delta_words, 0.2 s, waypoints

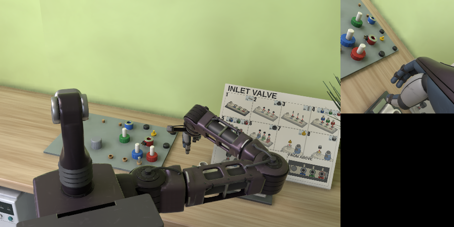R 93 755 1057, 0 100 0, -2 0 100, 20, tips 13 23 105, 20 56 105, 5 56 105, -8 34 55, -18 33 49. Base. Camera 877, 2 51 86, 100 -5 0

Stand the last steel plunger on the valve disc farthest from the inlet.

R left 52 down 3 away 15 cw 2 open 1t500500500i500500500m500500501r500500500l500499501 B500500500
